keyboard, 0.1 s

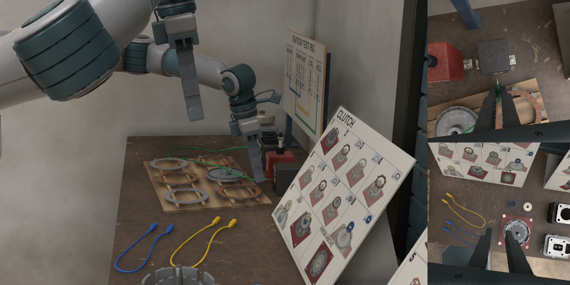R -30 233 1050, 17 99 2, 10 0 -99, 28. L 121 515 1547, 23 97 2, 10 0 -99, 10. Base. Camera 561, 0 26 96, 100 -1 0

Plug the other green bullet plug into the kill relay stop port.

L> d1 x10
